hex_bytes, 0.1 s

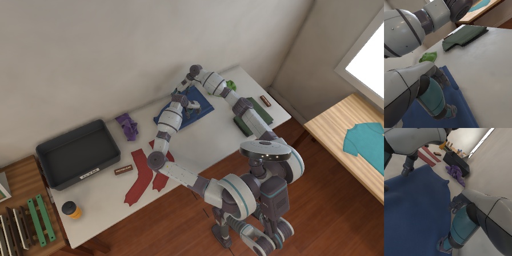R 36 1485 1267, -8 99 6, -83 -3 -56, 90, tips 21 2 153, 30 113 155, 6 113 155. L 132 1485 1086, 2 100 1, -83 2 -56, 60, tips 21 -17 153, 30 -98 155, 6 -98 155. Base. Camera 1546, 7 84 54, 100 -8 0

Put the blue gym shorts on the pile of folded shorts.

80182D8328008008003E78008008008008008008008008007FD7EF8298008008007F8800800800800800800800800800800800800
